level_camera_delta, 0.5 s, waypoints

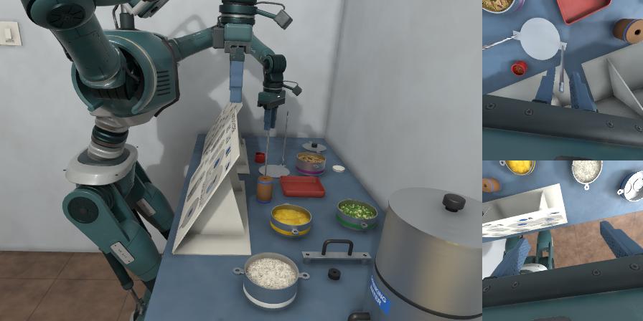R -6 118 661, 0 100 0, 4 0 -100, 110. L 115 319 1120, 0 100 1, -57 1 -82, 24. Base. Camera 521, 2 38 93, 100 -5 0

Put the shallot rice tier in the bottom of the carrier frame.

R500500500 L515409509500484500504 B500500500
